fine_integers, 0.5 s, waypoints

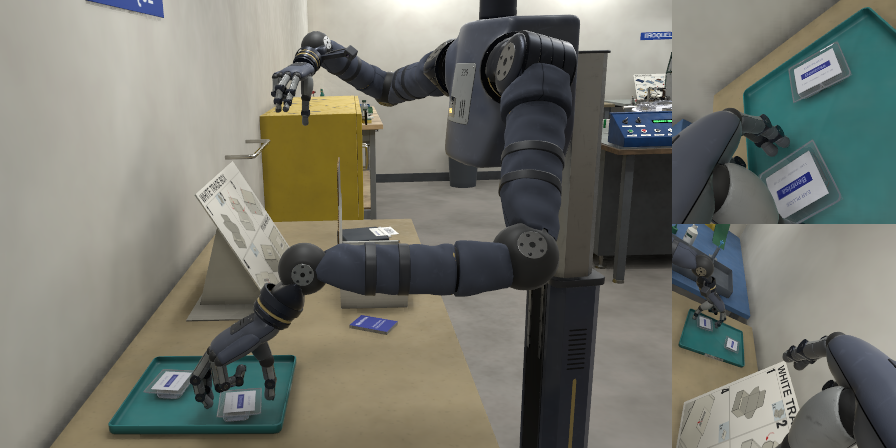R 440 -200 396, 17 30 -94, 47 81 35, 96, tips 15 -12 123, 23 106 124, 6 106 125, -10 40 66, -22 39 59. L 574 372 32, 0 0 -100, -100 2 0, 75, tips 15 -3 125, 24 -93 126, 6 -92 125, -10 -40 66, -21 -39 60. Base. Camera 520 1235 508, -11 -96 -25, -99 12 -3
44002,-20035,39555,7740,29079,5186,9600,1508,-1229,12299,2324,10553,12429,617,10633,12532,-973,4014,6609,-2166,3918,5942,57351,37197,3153,21958,-22446,37,7458,1528,-274,12474,2372,-9261,12573,646,-9204,12543,-970,-3998,6594,-2106,-3898,5951,0,0,0

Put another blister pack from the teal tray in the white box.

43975,-20043,39561,7820,29134,5047,9600,1492,-1200,12307,2258,10565,12424,547,10633,12532,-975,4020,6598,-2138,3893,5999,57252,37129,2387,21968,-22512,16,6877,1507,-556,12461,2372,-8559,12573,645,-8703,12543,-975,-3989,6594,-2091,-3896,5871,14,2,-2
